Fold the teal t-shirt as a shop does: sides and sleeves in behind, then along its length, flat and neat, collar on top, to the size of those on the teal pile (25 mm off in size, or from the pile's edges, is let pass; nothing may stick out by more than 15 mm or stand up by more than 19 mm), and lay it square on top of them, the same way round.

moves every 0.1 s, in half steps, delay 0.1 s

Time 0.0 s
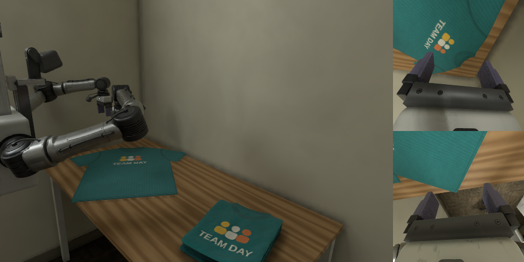C517 R416596550500600500569500427094e445564475 L365598642500600500431500573094e284564633

hold
B500500497
B500500488
B500500475
B500500461
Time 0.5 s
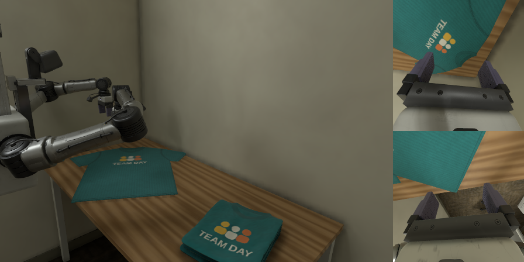C517 R418596546500600500566500425094e444564470 L370598640500600500434500575094e289564634

B500500450
B500500440
B500500433
B500500427
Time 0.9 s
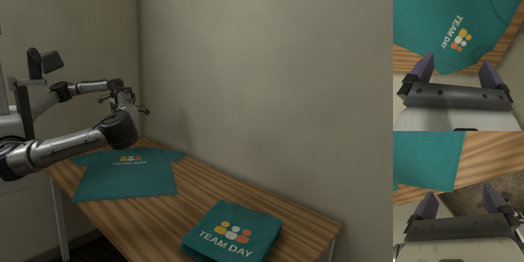C517 R425596527500600500553500415094e438564448 L393598628500600500447500585094e313564635

B500500423
B500500421
B500500421
B500500424
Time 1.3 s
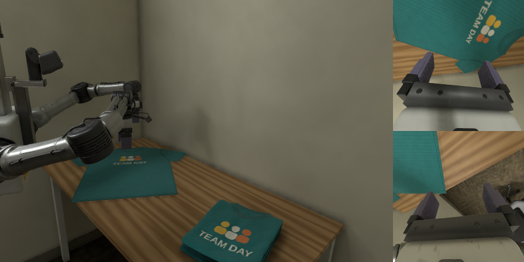C517 R430596500500600500532500405094e425564420 L422598605500600500468500595094e345564631

B500500428
B500500436
B500500445
B500500455
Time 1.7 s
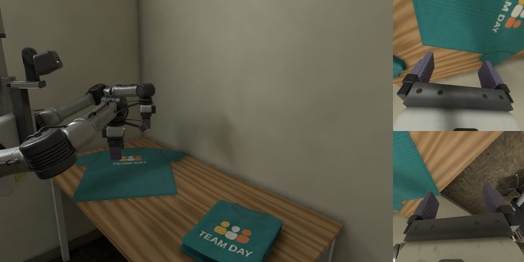C517 R429596477500600500513500401094e408564399 L441598582500600500487500599094e370564622

B500500467
B500500479
B501501492
B508507499
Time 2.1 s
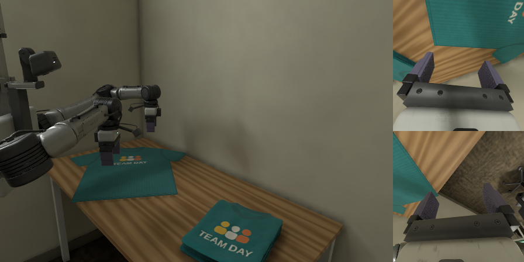C517 R427596469500600500506500400094e401564393 L447598573500600500494500600094e379564617

B520516501
B531526500
B538533500
B539533499
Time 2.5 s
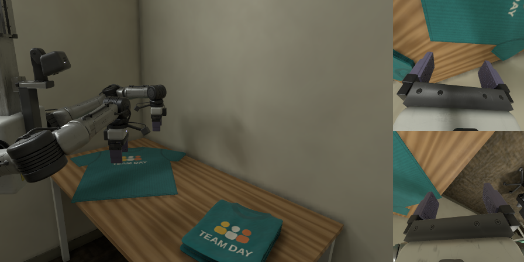C517 R438596479500600500506500400094e412564403 L457598583500600500493500600094e389564628

B533528499
B521519500
hold
hold
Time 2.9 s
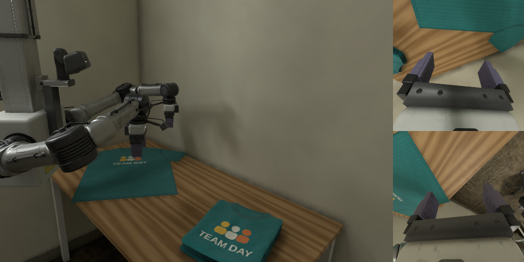C517 R448595489500600500506500400094e422564413 L467597593500600500493500600094e399564637

hold
hold
hold
hold
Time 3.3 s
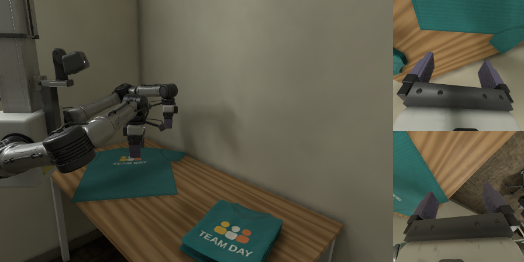C517 R447596488500600500506500400094e421564412 L466598592500600500494500600094e398564636

hold
hold
hold
hold
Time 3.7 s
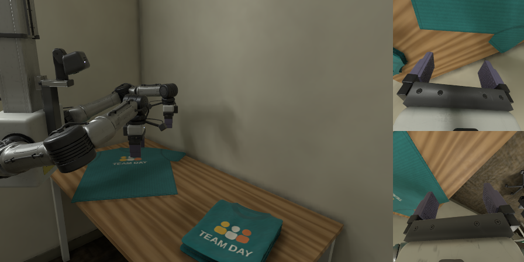C517 R447596488500600500506500400094e421564412 L466598592500600500493500600094e399564636

R500502502500498500466 L500502504500502500466
R500506504500496500500 L496506508500504500500
R501512510500492500500 L493512516500506500500
R501518514500488500500 L491516524500510500500
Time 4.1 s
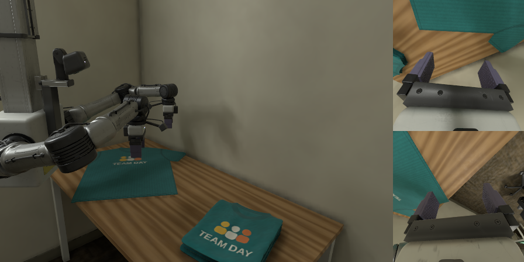C517 R447597489500600500510500400083e422564413 L465599594500600500496500600091e398565638

R501524520500484500500 L486522533500514500500
R503528522500480500500 L484526541500516500500
R505534528500476500500 L479534551500520500500
R504542532500472500500 L477540559500524500500
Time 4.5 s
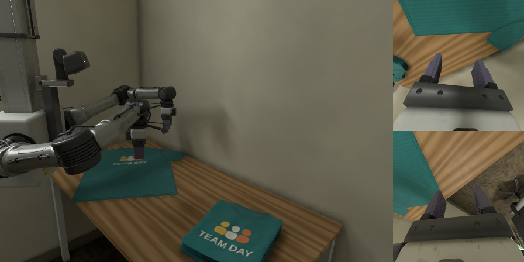C517 R448603494500600500524500403060e425568416 L462605602500600500508500600060e393570644

R504548536500468500500 L472546569500528500500
R504550540500466500500 L470548573500530500500e452526540
R504550542500464500500 L470550575500530500500
R504552542500464500500 L470548573500530500500
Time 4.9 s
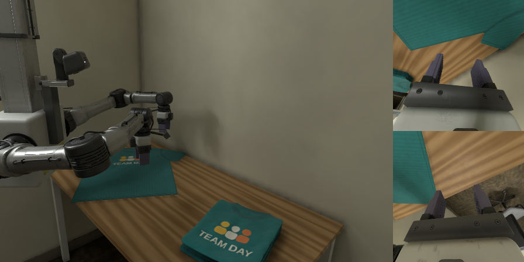C517 R449614503500600499550500413060e429573423 L455616619500600500532500595060e383576652

R506552540500464500500 L470550575500532500500
R506552540500464500500e516526535 L470552575500532500500
R504552542500464500500e514522535 L470550575502530500500
R504552542502466500500 L470550573502530500500
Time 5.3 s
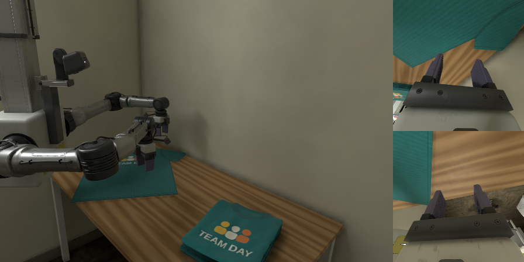C517 R449624511499600499568500427060e433579431 L450625632500600500550500587060e372582658

R506552540502466500500 L472550573500530500500
R506552540500464498500 L470550575500532500500
R506552540500464498500 L470550575500532500500
R504550542500464500500 L470550575500530500500
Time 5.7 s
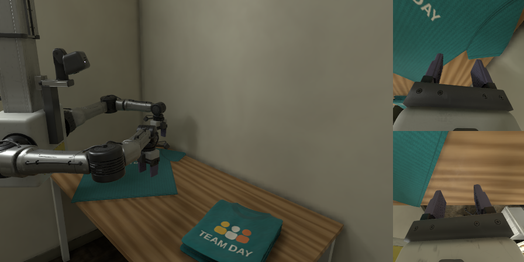C517 R451635519500600500585500447060e435586439 L444636648500600500568500573060e363587662

R504550540500464500500 L470550575500530500500
R504552540500464500500 L470550575500532500500
R504552540500464500500 L470550573500532500500
R506552542500464500500 L470550575502530500500
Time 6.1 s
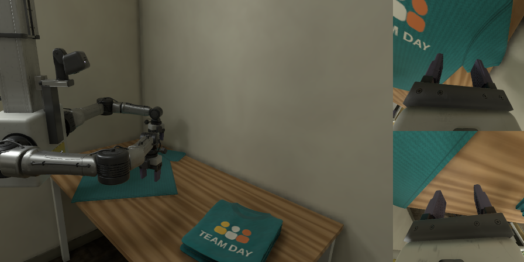C517 R452648529500600499597500474060e437593448 L437648666500600499585501553060e356591664

R506552542500466500500 L472550575502530500500e480508507
R506550540500466498500 L472550573500530500500e484506505
R504548538500466498500 L473546567500530498500e490508503
R504544534502470500500 L475542563500526500500e492508502
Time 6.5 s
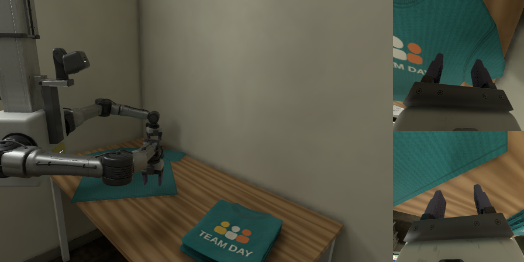C517 R453657537500600499600500496060e437599458 L431657679500600500593500536060e353593665

R503538528502474500500 L477536555500522500500e498506500
R503530524500478500500 L482530545500520500500
R503524520500482500500 L486524535502516500500
R503520516500486500500 L491520528502512500500
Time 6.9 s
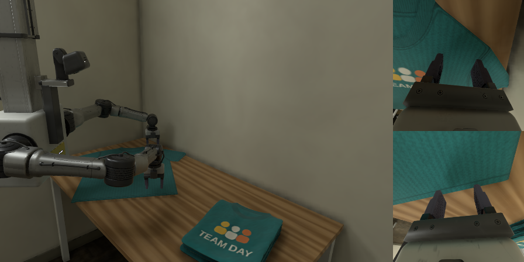C517 R453664542499600500599501513060e436603464 L427664689500600500598500522060e353594665

R501514510500492498500 L493512518500508500500
R500508506500494498500 L495508512
R500504502500498500500 L498504506500502498500
hold
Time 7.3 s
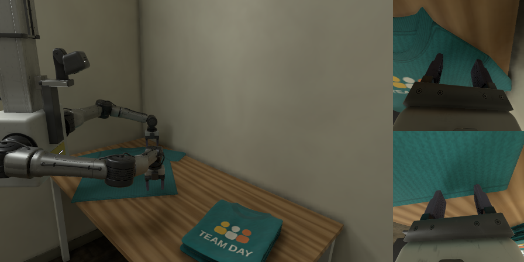C517 R453666544500600500598500518060e436605465 L426666692500600500598500518060e353595665

hold
hold
R502504500 L500504500
R502508498 L500508502
R500514496 L500514506
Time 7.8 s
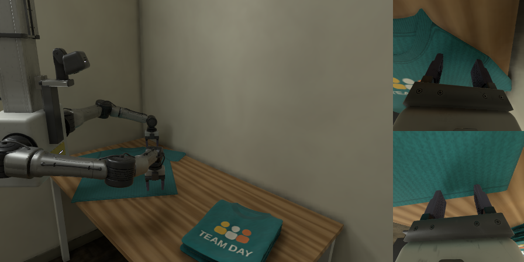C517 R454667543500600500598500518060e436605466 L426667692500600500598500518060e353595665

R500518496e500502500 L500518508
R500522496 L498522508
R502520496 L498520506
R500516496 L498516506
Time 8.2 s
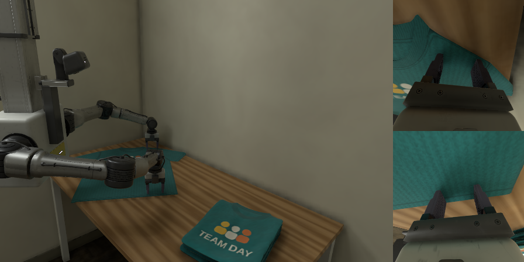C517 R454671543500600500598500518060e435606465 L426671694500600500598500518060e355596665

R500512496 L500512504
hold
L500502502
hold
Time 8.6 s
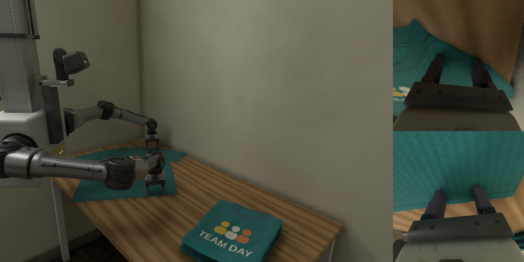C517 R454672542500600500598500518060e435607465 L426672694500600500598500518060e355597664

hold
R500504498500500500493 L500502500500500500493
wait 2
R500504498500500500504
hold
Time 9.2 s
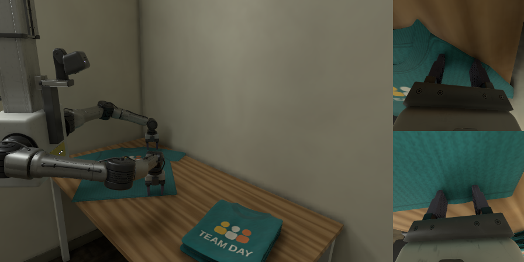C517 R454672542500600500598500518053e435607465 L426672694500600500598500518053e356597664

L498504500
R500504498500500500494 L498502500502500500494
hold
L498504500500500500500
hold
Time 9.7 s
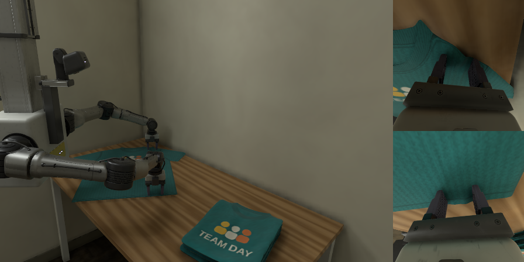C517 R454672542500600500598500518047e435607465 L426672694500600500598500518047e355597664

hold
hold
R498504498500500500494 L500502500500500500494
hold
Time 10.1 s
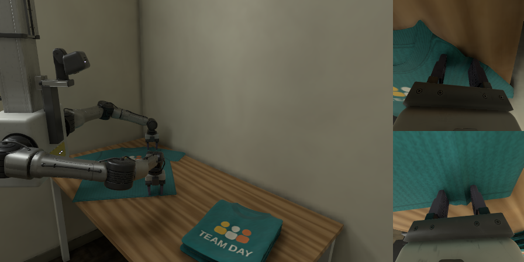C517 R454672542500600500598500518041e435607465 L426672695500600500598500518047e356597664

hold
hold
hold
hold
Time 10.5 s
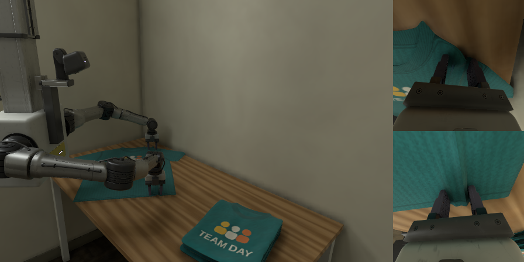C517 R454672542500600500598500518041e435607465 L426672695500600500598500518042e356597664

R500504498498500500494 L498504498500500500494
hold
hold
hold
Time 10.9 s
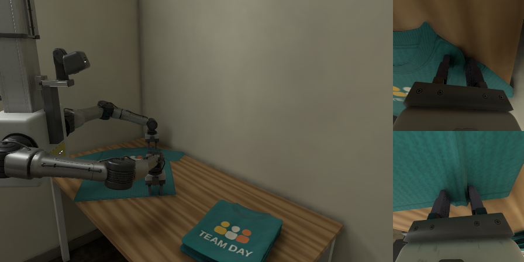C517 R454672542500600500598500518036e435607465 L426672694500600500598500518036e356597664

hold
hold
R498504498500500500494 L498502500500500500494
hold
hold
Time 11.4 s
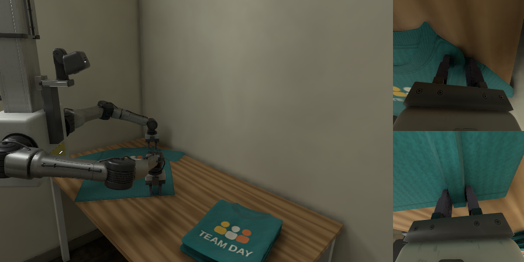C517 R454672542500600500598500518030e435607465 L426672694500600500598500518036e356597664

hold
hold
hold
R498504498500500500494 L498504500500500500493
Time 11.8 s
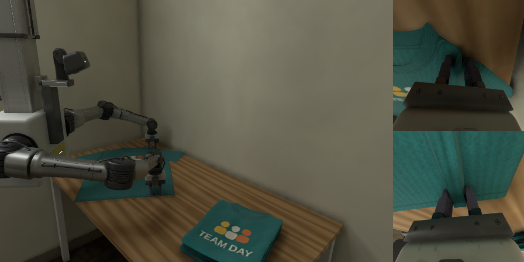C517 R454672542500600500598500518030e435607465 L426672694500600500598500518030e356597664

hold
R498504498500500500494
hold
hold
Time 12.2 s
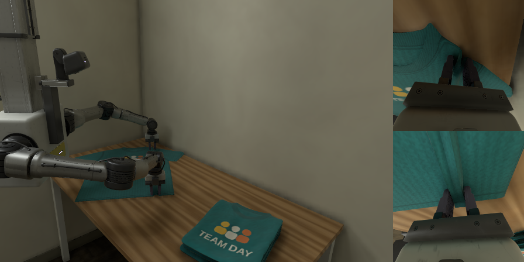C517 R454672542500600500598500518024e435607465 L426672695500600500598500518023e356597664

hold
R500504498500500500493 L498504498500500500494
hold
hold
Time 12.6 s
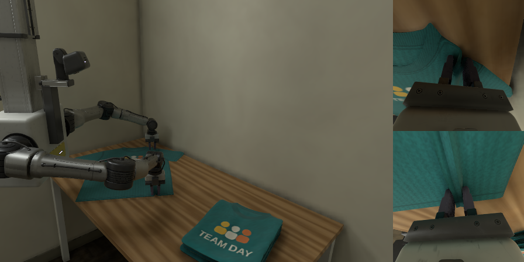C517 R454672543500600500598500518017e435607465 L426672694501600500598499518023e355597664

R498504498
R498504498500500500491 L498504500500500502491
R498504498500500500491 L498504500500500502491
L498504500500500500495
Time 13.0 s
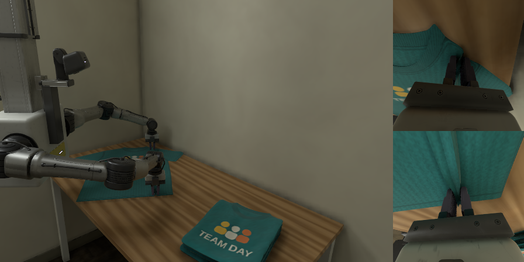C517 R454672543500600500598500518007e435607465 L426672694500600500598500518008e356597664

R500504498500500500495
hold
hold
hold
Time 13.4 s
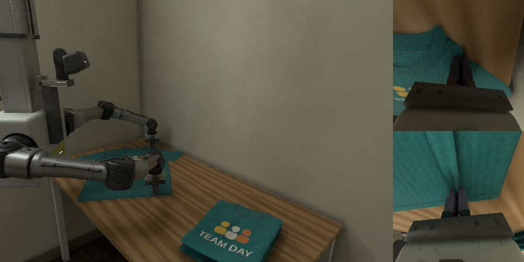C517 R454672543500600500598500518005e435607465 L426672694500600500598500518005e356597664

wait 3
R498502496 L496500498
R496498496 L496498496
R496492492 L496492494
R495484490 L494486492
R495478488 L493478490
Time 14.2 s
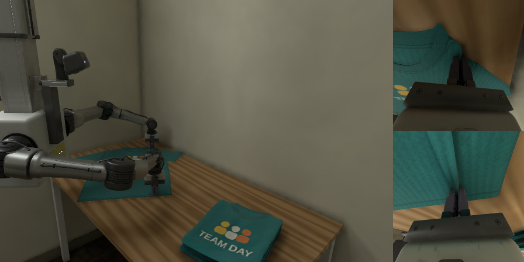C517 R453670541500600500598500518005e436606463 L425670693500600500598500518004e354596665

R491472488 L491472486
R489466481 L491466482
R487460477 L487462477
R485456473 L485456473
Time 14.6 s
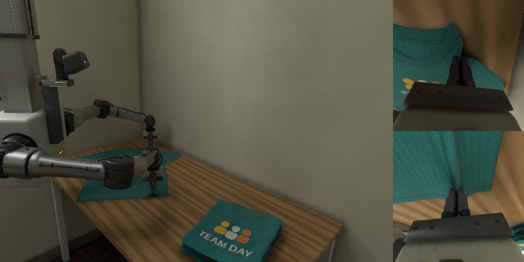C517 R451662537501600500598499518005e436602458 L423662689500600500598500518004e348595666

R483452471 L483452471
R482450469e502466464 L482450469
R482450467e500466462 L480450467
R480452465e500466462 L480452465e466496502
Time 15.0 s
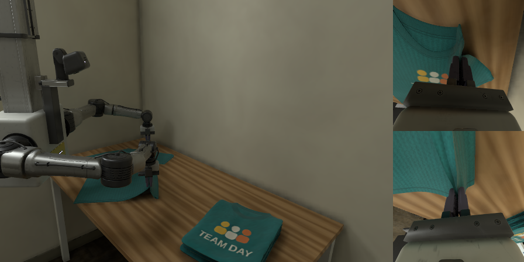C517 R447651530500600500598499518005e437596451 L419651682500600500598500518004e340593667

R480454463 L480454465e466504500
R478456463 L478454463
R478450461 L478452463
R476452461 L476454463
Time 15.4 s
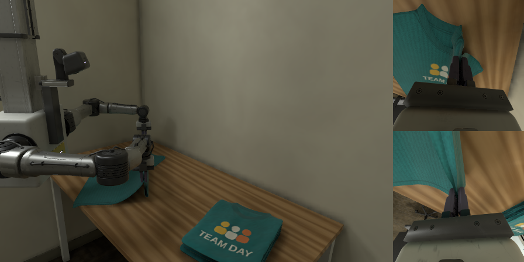C517 R443643523501600500598499518005e436590442 L414643675500600500598500518004e333593667

R476456461 L476456461
R476456459 L474456459
R474456457 L476456457
R474456455 L474456455
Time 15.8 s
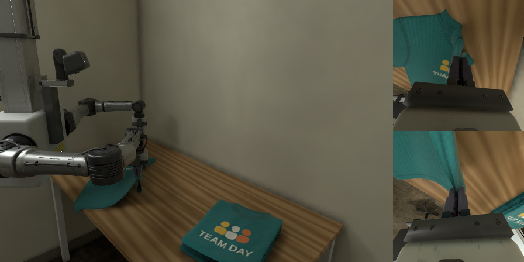C517 R437633515501600501598499518005e434584433 L409633667501600500598500518004e328593666

R474458455e489486473 L474458455e482508499
R472460453e482472457 L472458455
R470460452e478464453 L472458453
R471458448 L470462450
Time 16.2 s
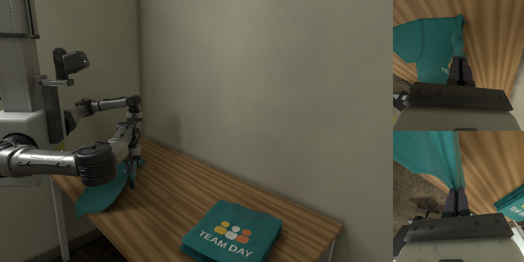C517 R431625505500600500598499518005e430579423 L403624657501600500598499518004e324596666

R471458448 L471460448
R471460448 L471460448
R470462450 L471462448
R470466450 L472466451
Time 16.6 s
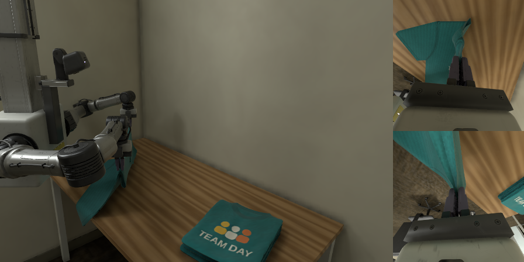C517 R424615493501600500598499518005e424575412 L396615645501600500598499518004e322596666

R474470455 L474470455
R478474461 L478474461
R482478467 L482478467
R485484473 L485482473
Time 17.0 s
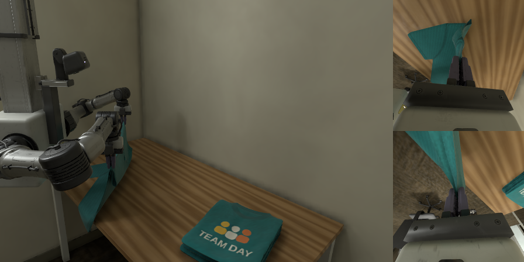C517 R420610486500600500598500518005e419572404 L392610638500600500598500518004e322595666

R487486479 L487486479
R491490486 L493490486
R494494492 L496494492
L498498496
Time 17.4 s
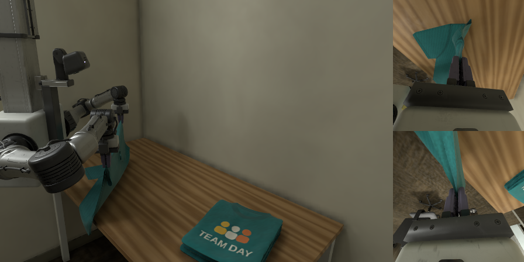C517 R418608482500600500598500518005e417572401 L390608634500600500598500518004e322595666

hold
hold
hold
hold
